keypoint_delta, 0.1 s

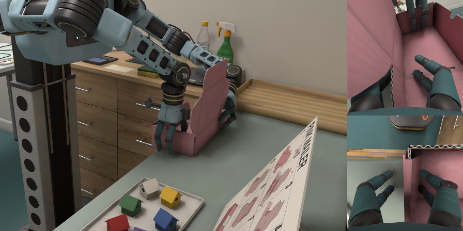R 18 488 936, 0 100 0, 45 0 89, 53, tips 19 -32 131, 19 37 131, -19 36 131, -19 -33 131. L 166 477 1093, -35 48 -80, -83 24 51, 37, tips 19 27 131, 19 -27 131, -19 -27 131, -19 26 131. Base. Camera 1313, 2 39 92, 100 -5 0

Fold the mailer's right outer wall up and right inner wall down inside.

R502500499501500505496500495t500505500i500499500m500501500r500505500 L499510501515498492490504507t500501501i500505499m500500500r500517501 B500500500
